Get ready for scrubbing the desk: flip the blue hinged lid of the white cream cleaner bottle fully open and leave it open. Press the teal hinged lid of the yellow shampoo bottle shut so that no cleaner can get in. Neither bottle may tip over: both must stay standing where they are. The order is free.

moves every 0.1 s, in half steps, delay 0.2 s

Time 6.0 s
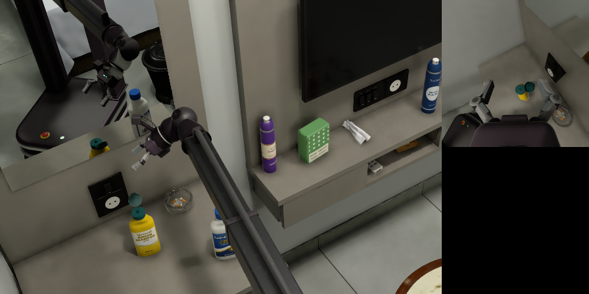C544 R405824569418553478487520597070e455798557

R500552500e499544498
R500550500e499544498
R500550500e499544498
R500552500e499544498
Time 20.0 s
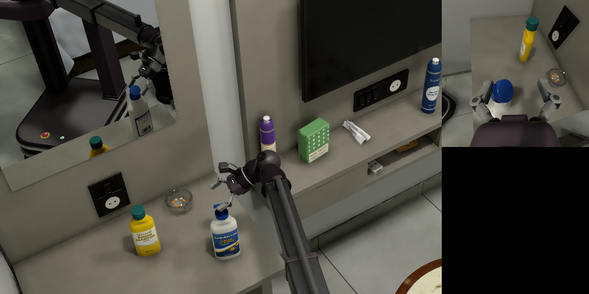C544 R459857560416551482473489596070e505832544

R491496533488506500500
R487508530489506492500
R485514527491506489500
R489514525499504489500
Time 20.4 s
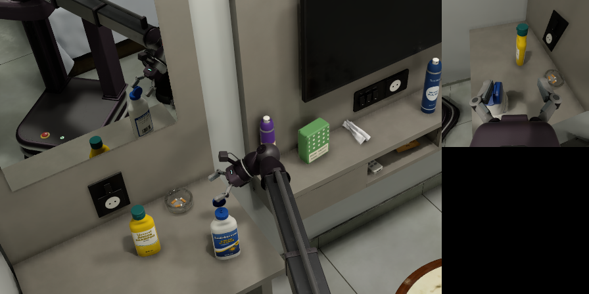C544 R458856567414548482477497597070e505832551

R496514521501500490500
R497512515502500492500
R497512511502500492500
R498508508502500495500
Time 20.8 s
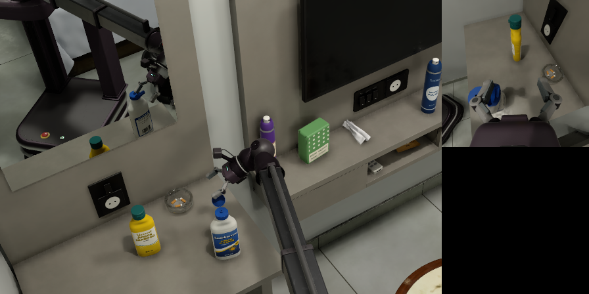C544 R456859572418554482479500598070e501832556

R498506505500500496500
hold
hold
hold
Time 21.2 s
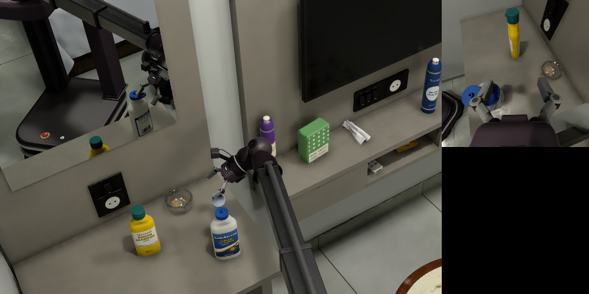C544 R455860574420557483479500598070e500832558

R503484501499500510500
R506466499497500523500
R524448486492500534500
R543434474491500542500
R554432465491500542500
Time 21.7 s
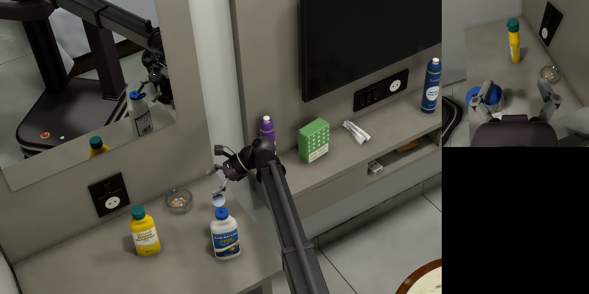C544 R456856573414548482479500598070e502832558

R555440462493500536500
R544456468496500525500
R529470479498500517500
R515484489499500510500
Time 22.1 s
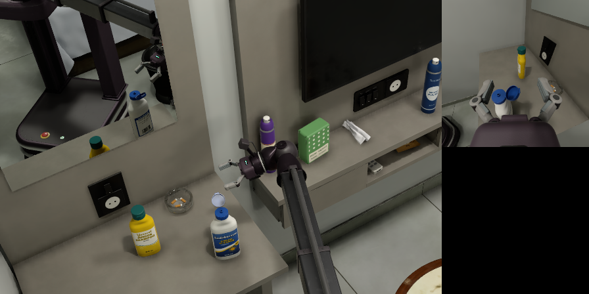C544 R467843566405522480480500598070e516832552

hold
hold
hold
hold
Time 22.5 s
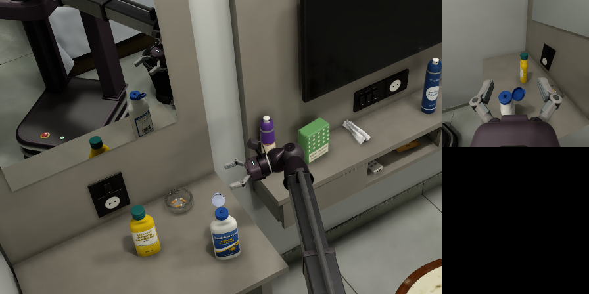C544 R470840564403516480480500598070e521832550

hold
hold
hold
hold
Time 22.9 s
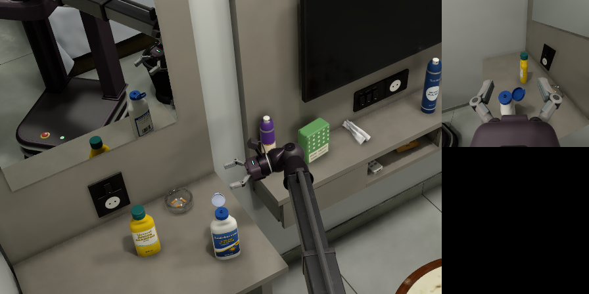C544 R470840564403516480480500598070e520832550

hold
hold
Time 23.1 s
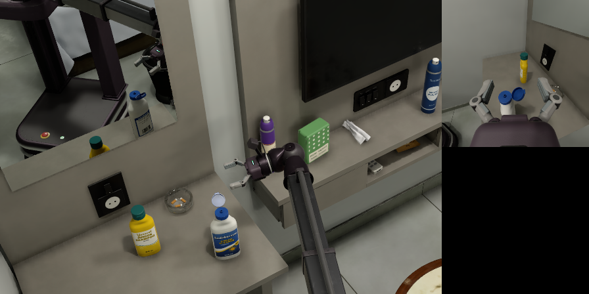C544 R470840564403516480480500598070e521832550

hold
hold
hold
hold
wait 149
done
